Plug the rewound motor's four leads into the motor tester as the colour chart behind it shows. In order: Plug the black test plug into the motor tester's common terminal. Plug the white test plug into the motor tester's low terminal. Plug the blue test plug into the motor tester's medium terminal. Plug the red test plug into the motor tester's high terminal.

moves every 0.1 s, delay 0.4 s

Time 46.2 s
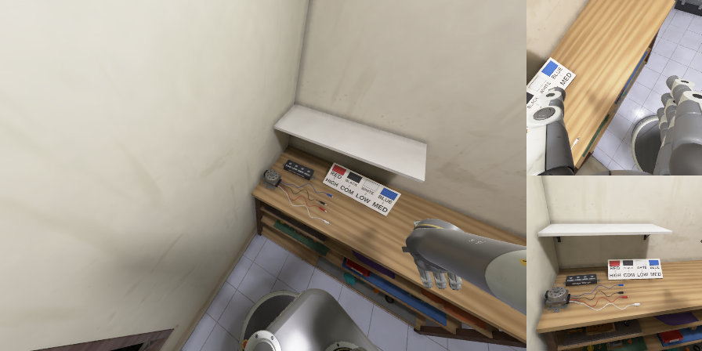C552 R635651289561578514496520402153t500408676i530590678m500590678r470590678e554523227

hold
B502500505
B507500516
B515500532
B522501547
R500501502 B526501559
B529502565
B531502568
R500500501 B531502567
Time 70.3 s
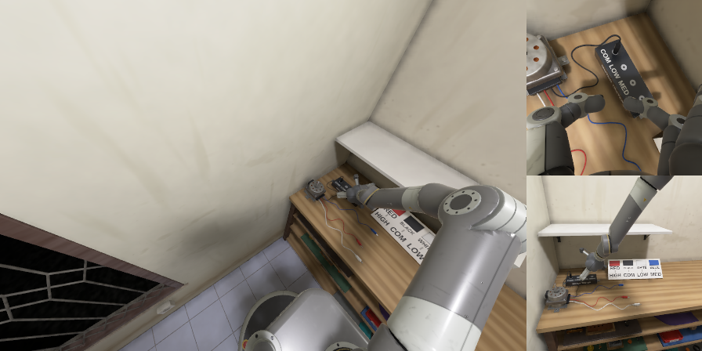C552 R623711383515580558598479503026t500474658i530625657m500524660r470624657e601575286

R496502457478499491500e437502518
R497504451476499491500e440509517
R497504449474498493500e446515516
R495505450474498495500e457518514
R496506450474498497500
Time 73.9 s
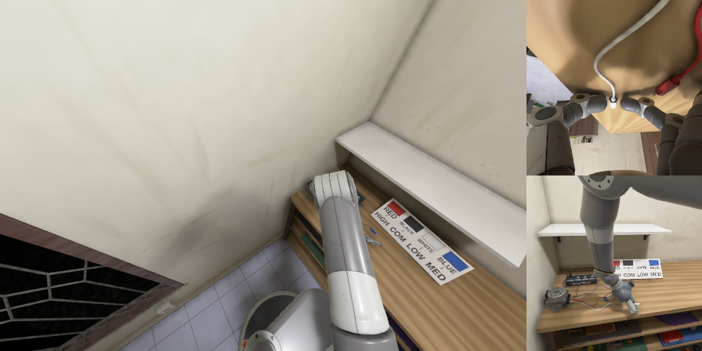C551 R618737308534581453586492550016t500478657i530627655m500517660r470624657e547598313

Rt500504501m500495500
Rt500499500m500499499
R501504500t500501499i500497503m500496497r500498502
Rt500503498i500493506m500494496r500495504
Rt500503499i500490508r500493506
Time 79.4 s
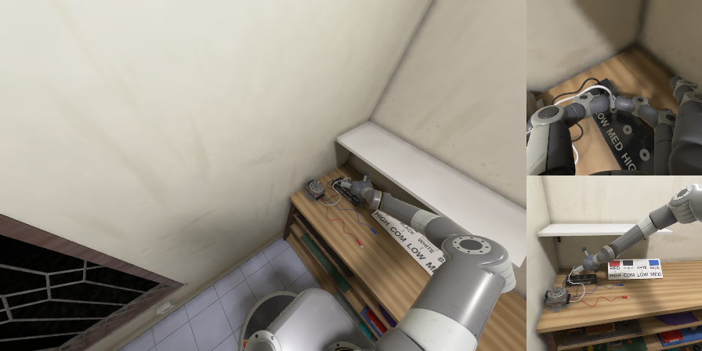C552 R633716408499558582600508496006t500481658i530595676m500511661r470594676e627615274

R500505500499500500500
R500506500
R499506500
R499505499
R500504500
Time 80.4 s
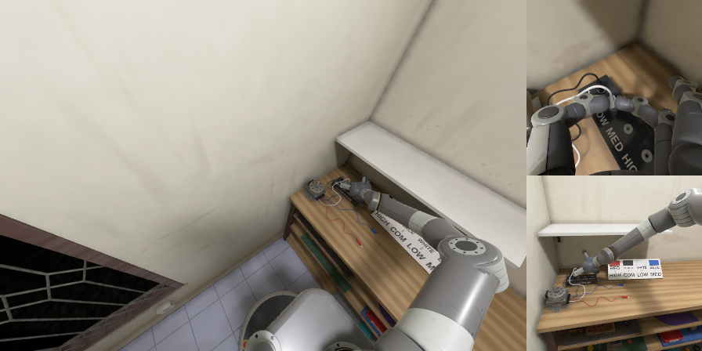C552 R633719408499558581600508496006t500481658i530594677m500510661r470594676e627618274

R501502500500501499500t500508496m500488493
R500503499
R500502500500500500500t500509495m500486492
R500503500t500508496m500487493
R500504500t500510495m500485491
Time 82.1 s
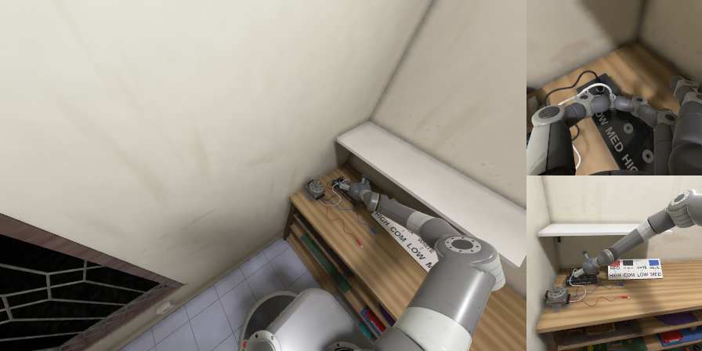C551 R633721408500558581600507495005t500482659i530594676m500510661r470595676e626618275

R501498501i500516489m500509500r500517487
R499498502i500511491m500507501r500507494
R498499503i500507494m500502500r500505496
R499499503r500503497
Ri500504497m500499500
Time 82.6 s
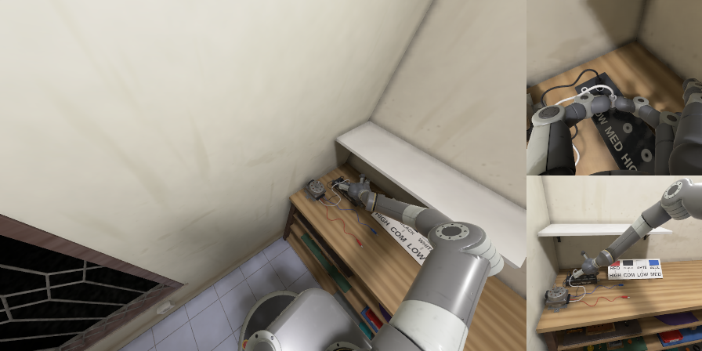C552 R633720408504558581600500495009t500482657i530616664m500514659r470618663e620611281

hold
Ri500502498
R500500500
hold
R500501498
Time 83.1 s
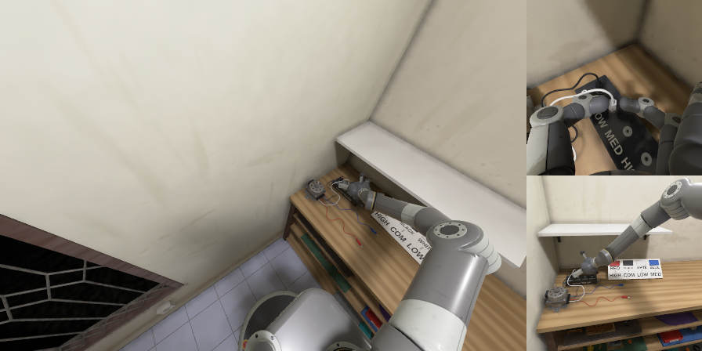C552 R632720409504558581600500495014t500480657i530624658m500518660r470624657e620611282

R500501497
R500500498
hold
hold
Rt500504500m500496500
Rt500505500m500495500
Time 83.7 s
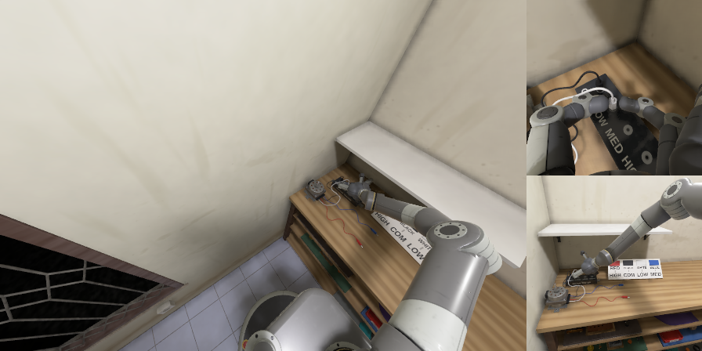C552 R632720408504559581600500495014t500480657i530625657m500517660r470625657e620611282

Rm500495500
Rt500504500m500495500
Rt500499500m500495500
Rt500506496i500496503m500488493r500497503
Rt500515490i500493506m500476483r500493506
Rt500517490i500493506m500476483
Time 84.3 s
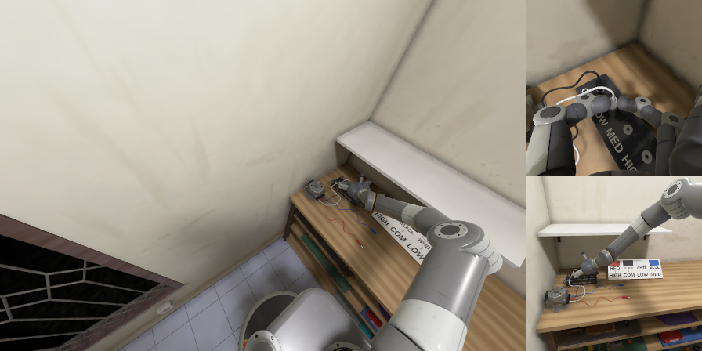C552 R632720408504558581600500495006t500484658i530625657m500513660r470625657e620611282

Ri500492506m500475482r500492506
R500501500i500492506m500475483r500492506
R501502501t500515491i500492506m500478485r500492506
R501505501t500517490i500492505m500475483r500492505
R501509502t500519488i500492505m500472479r500492505
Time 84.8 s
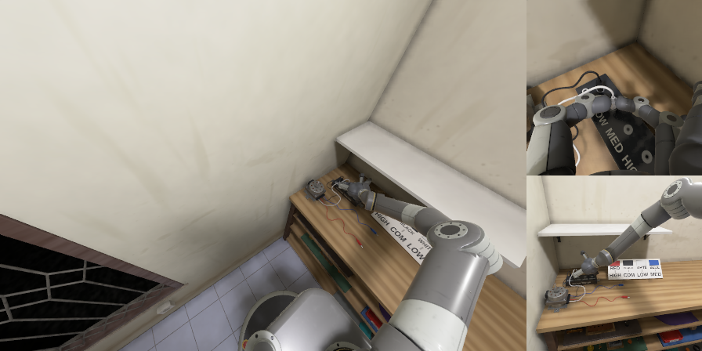C552 R632720408504558581600500495005t500484658i530619661m500512661r470619662e620611282

R501514502i500492505m500471479r500492505
R500518501i500492505m500470478r500492505
R500522501t500520488r500494503
R500525502t500520487m500469477r500497501
R500524502t500521487i500499500r500498500
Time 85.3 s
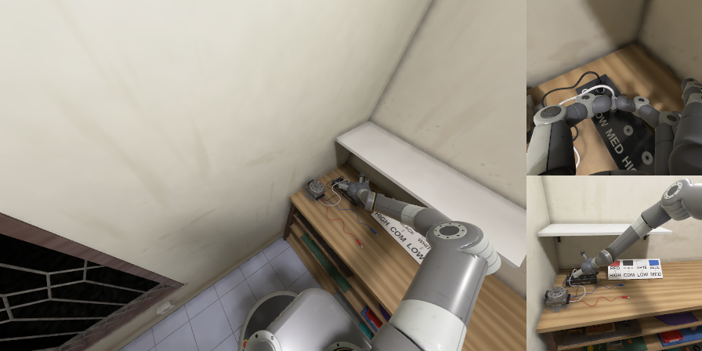C551 R633720410504558581600500495005t500484658i530606670m500512661r470607670e621613282

Rm500468477r500497501
Rt500522486i500499500m500468476
Ri500497501m500467476
Rt500523485i500496502m500467475r500498501
Rt500522485i500497501
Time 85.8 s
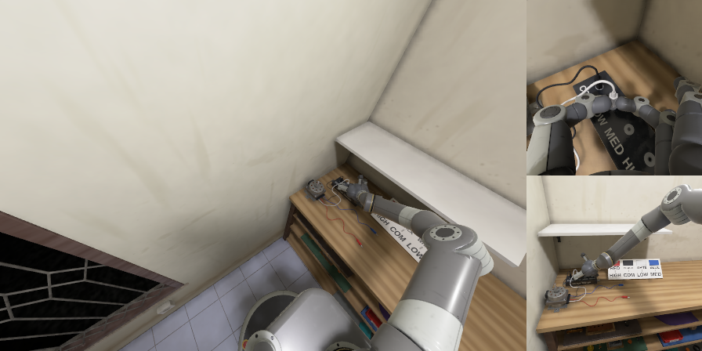C551 R633724409504558582600500495005t500484658i530599675m500512660r470599674e621616283

R500505502t500518489i500505498m500474482r500505498
R500501500500500500500t500507495i500517491m500490493r500516491
R500500500t500498499i500526483m500503499r500525484
Rt500496500m500506500r500523484
R500497501m500507501r500514489
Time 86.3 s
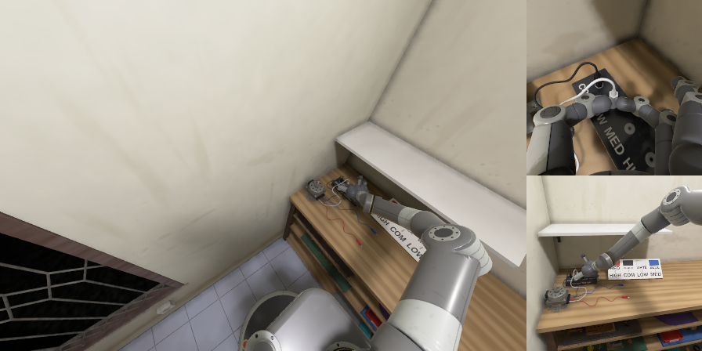C551 R633725409504558581600500495005t500484658i530597675m500512660r470597675e621616282

R500495501t500496501i500506495
R500493500t500498500m500502500
R500492500t500499500
R500492501t500501500i500501499m500499500
R499494501
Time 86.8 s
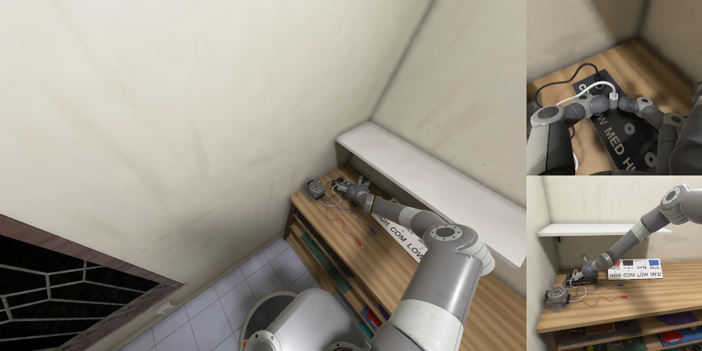C552 R632724408504558582600500495015t500480658i530622659m500518660r470624658e621615282

R500496501
R500498501
hold
hold
R500499500
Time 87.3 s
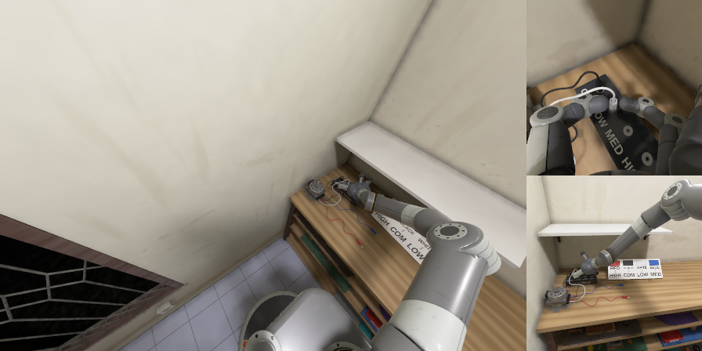C552 R632720409504558581600500495014t500480658i530625657m500518660r470624657e621612281

hold
Rt500503500m500497500
Rt500505500m500495500
Rm500495500
Rt500504500m500495500
Rt500504500m500495500
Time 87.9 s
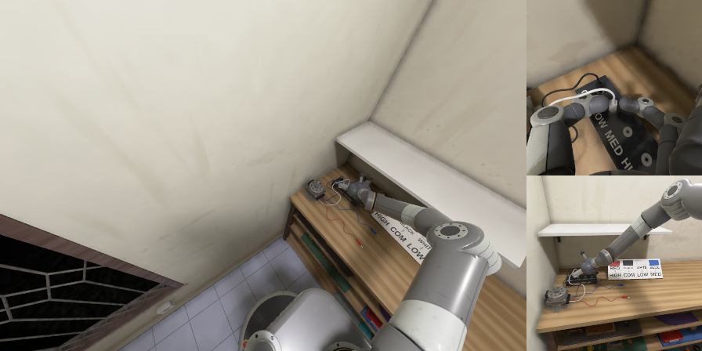C552 R632720409504558581600500495013t500481658i530625657m500517660r470624657e621612281

Rt500502499i500499501m500495498
Rt500510493i500494505m500482489r500495504
Rt500518487i500493506m500471478r500493506
Rt500522485i500492506m500466474r500492506
Ri500492506r500492506
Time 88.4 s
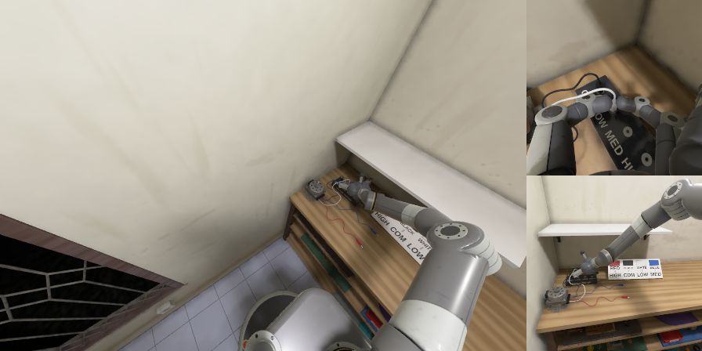C552 R632720409504558581600500495005t500485659i530625657m500513661r470624657e621612282

Ri500492506m500466473r500492506
Rt500522484i500492505m500465472r500492505
Ri500492505r500492505
R501501501i500492505r500492505
R501502501i500492505r500492504
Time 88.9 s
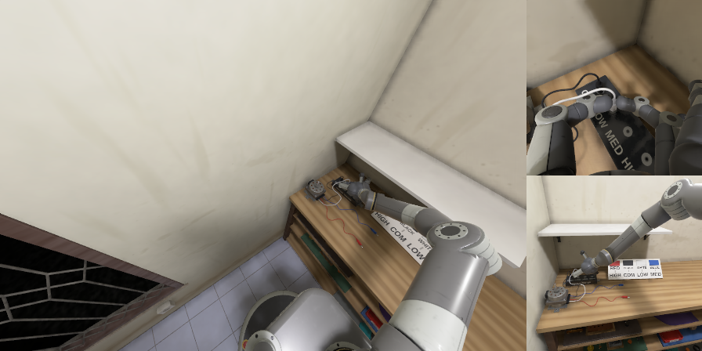C552 R632720409504558581600500495004t500485659i530614666m500512661r470614665e621612282

R500505500i500492505r500492504
R500509500i500492504r500493504
R500513500e497508504
R500518500r500495503
R500521501i500497501
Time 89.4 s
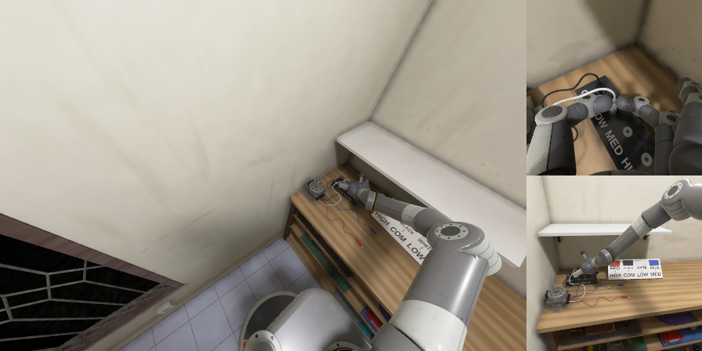C551 R633720409504558582600500495004t500485659i530602673m500512661r470601672e621612282

R501519500
R501520499
hold
hold
R500512500
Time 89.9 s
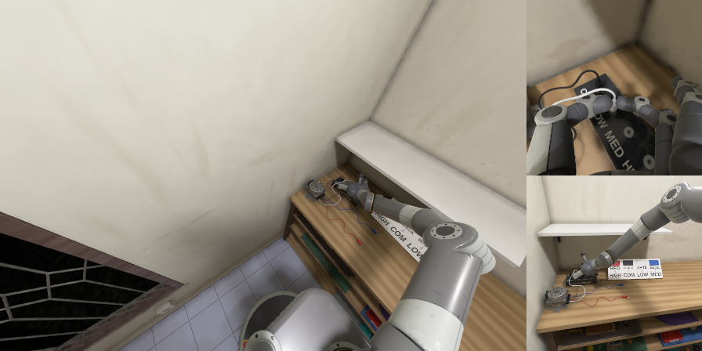C551 R633722411504557582600499496005t500485658i530595676m500513661r470595676e621615284

R500506500
R500502500
R500499500
R500498501
Rt500522485m500467475r500499500
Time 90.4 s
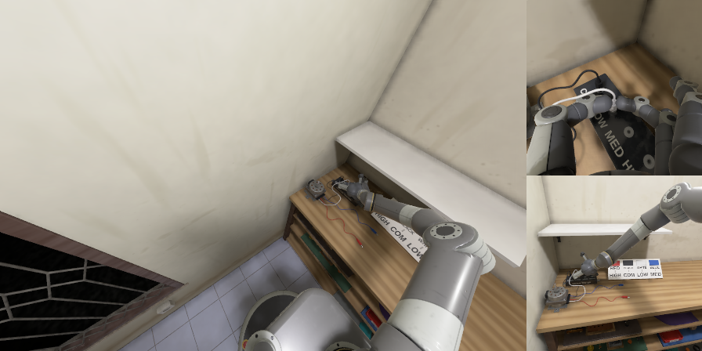C551 R632721409504558582600500496004t500485658i530594676m500512661r470595676e620613283

Rt500519488i500496502m500471480r500496502
Rt500516490m500475483
Rt500517489i500499501m500474482r500499501
R500500501t500511492i500509496m500482487r500508496
Rt500498498i500523487m500498495r500519490
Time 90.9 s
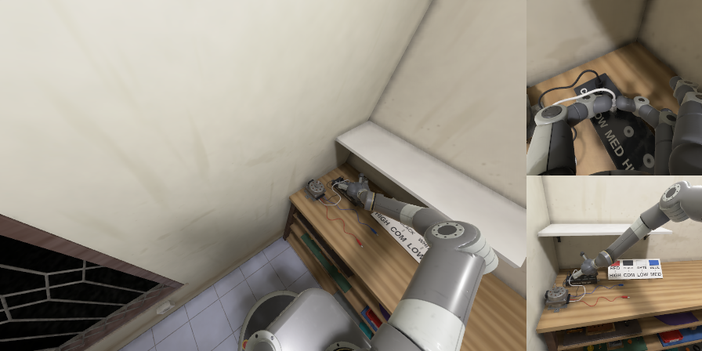C552 R632721409504558581600500495004t500485659i530594676m500512661r470594676e620613282

Rt500490499i500522487m500510498r500528483
R500500499t500489500i500516490m500512500r500521486
R500499497t500489500i500513490m500513501r500514489
R500497496t500495500i500511492m500506501r500507493
R499495493t500499500m500501500r500505496
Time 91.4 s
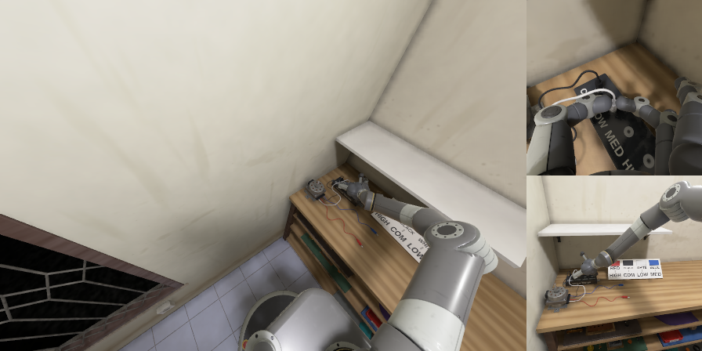C552 R632721409504558581600500495007t500483657i530610668m500513658r470609669e620613282

R500493490
R500491488
R500491489
R499494491
R499496495
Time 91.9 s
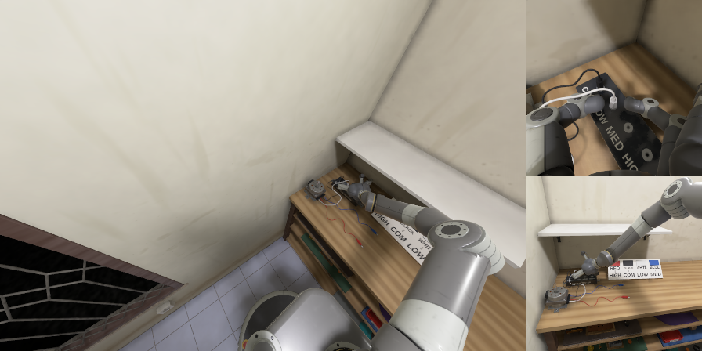C552 R632719406504558582600500495027t500474658i530625657m500524660r470625656e621609281

R500498497
hold
hold
hold
R499495490498500499500
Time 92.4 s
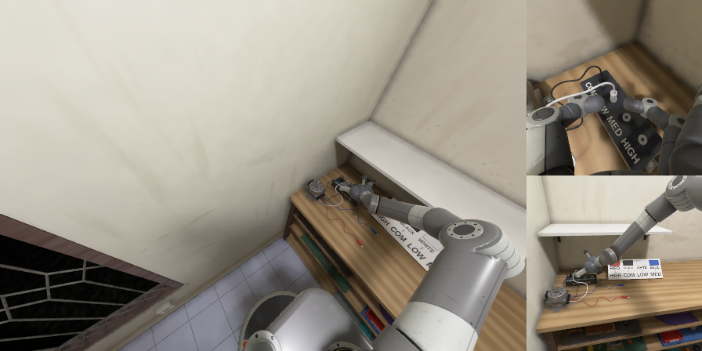C552 R632716402504558581600500495026t500474658i530625657m500524660r470625657e621604279

R499489477495499497500
R499487465490497493500
R499490457484495490500
R499494456479495488500
R499497457477496487500
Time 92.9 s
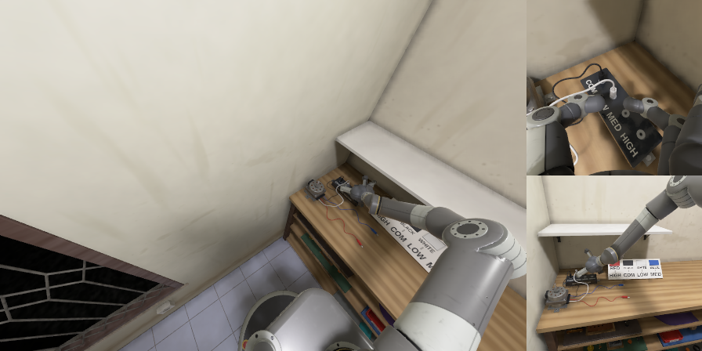C552 R632715399504559580600498496026t500474658i530625657m500524660r470625657e621601278

R499498460476497487500
R500499462476497487500
R500500463476498488500
R500501464475499488500
R499502464474499489500e461495519
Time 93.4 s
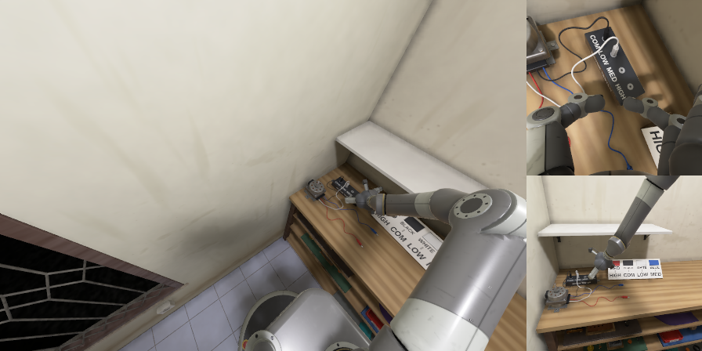C552 R632711376513581558597479507026t500474658i530625657m500524660r470625657e607576282

R500502465474499490500
R502504464473499493500
R500505464473499495500
R500506465473499498500
R500507466472498500500
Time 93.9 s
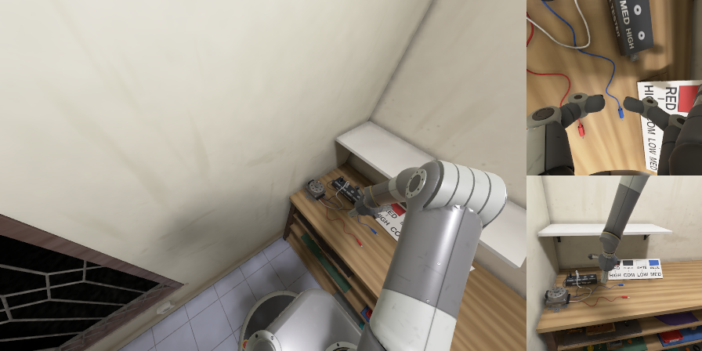C552 R632713353532594515590465525026t500474658i530625657m500524660r470625657e580567293

R501508467474498503500
R501509470476497504500
R501510474479497504500
R500512479483497504500
R501513485488498503500
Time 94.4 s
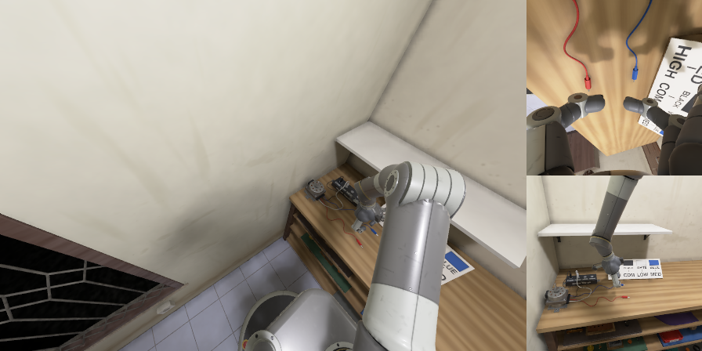C552 R632716333534589470589481542026t500474658i530625657m500524660r470625657e579576299

R501512490493499502500
R500508495496499501500
hold
R500500500500500500500
hold
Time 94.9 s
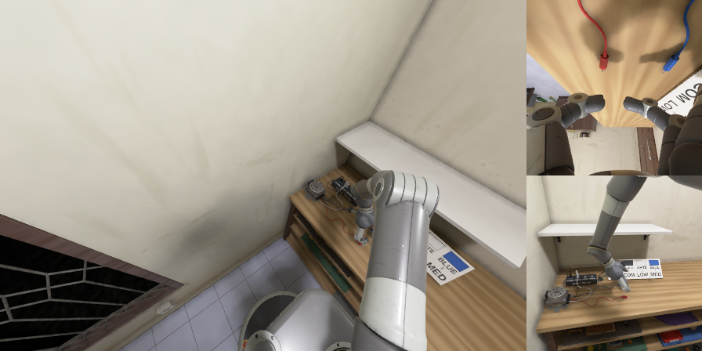C552 R632721322530581449587499549026t500474658i530625657m500524660r470625657e581587304

R500501500
R500509500
R501517500501501500500
R501519501
R501517501
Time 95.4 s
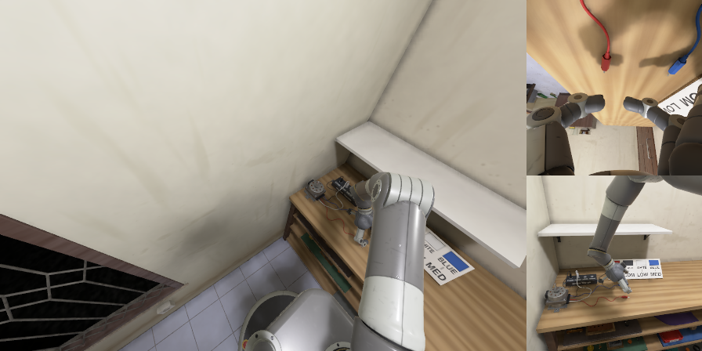C552 R632723322530580448587500550026t500474658i530625657m500524660r470625657e581590305

R500513500
R499508499
R496504497
R492501496
R489499496
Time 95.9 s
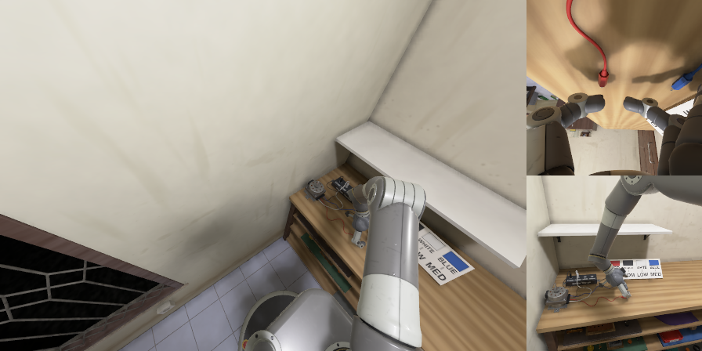C552 R633731322529580448587500549026t500474658i530625657m500524660r470625657e582597306

R486500495
R484500494
R483500495
R482500495
R482500494
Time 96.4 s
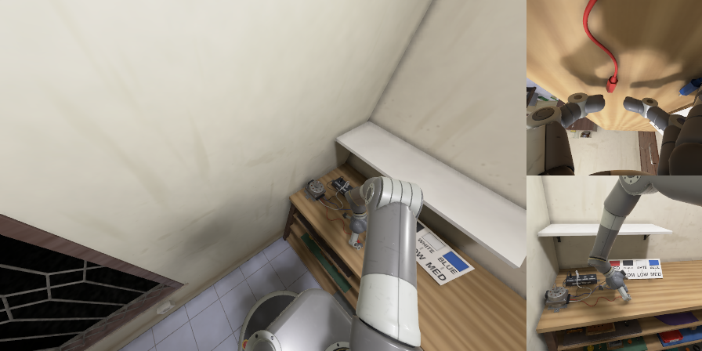C552 R628733320529580448587500549026t500474658i530625657m500524660r470625657e580596307

R482500494
R483500495
R483500495e494496501
R484500495e495495500
R487500495e496496500
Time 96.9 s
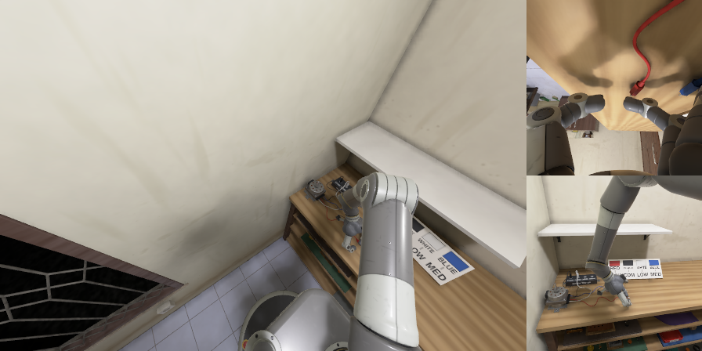C552 R618733317529580448587500549026t500474658i530625657m500524660r470625657e575592307

R491500497e496497500
R495500499e498499500
Re501501500
hold
hold
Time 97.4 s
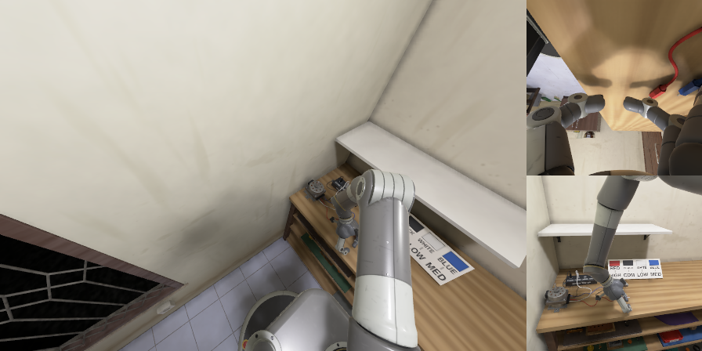C552 R610733315529580448587500549026t500474658i530625657m500524660r470625657e572590308

hold
R502494501500501499500
R504488503501502498500
R509484509502502497500
R516483515502502497500
